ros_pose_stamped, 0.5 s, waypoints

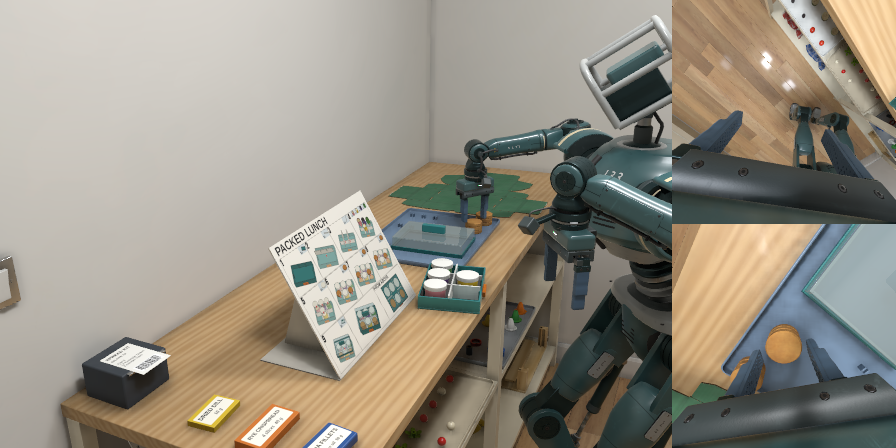R 234 -543 56, -1 -2 -100, 95 32 -1, 61. L 337 327 220, 0 0 -100, 0 -100 0, 110. Base. Camera 841 1389 751, -8 -94 -34, -99 10 -3
right_pose: {position: {x: 0.2342, y: -0.5433, z: 0.0562}, orientation: {x: 0.581, y: 0.814, z: -0.009, w: 0.002}}
right_gripper: {position: 0.0606}
left_pose: {position: {x: 0.3366, y: 0.3274, z: 0.2203}, orientation: {x: 1.000, y: 0.000, z: 0.001, w: 0.002}}
left_gripper: {position: 0.1100}
base: {forward: 0.0000, left: 0.0000, turn_left: 0.000}

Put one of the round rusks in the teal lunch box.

right_pose: {position: {x: 0.2343, y: -0.5433, z: 0.0467}, orientation: {x: 0.585, y: 0.811, z: -0.006, w: 0.003}}
right_gripper: {position: 0.0486}
left_pose: {position: {x: 0.3365, y: 0.3275, z: 0.2202}, orientation: {x: 1.000, y: 0.000, z: 0.000, w: 0.000}}
base: {forward: 0.0004, left: 0.0002, turn_left: 0.000}
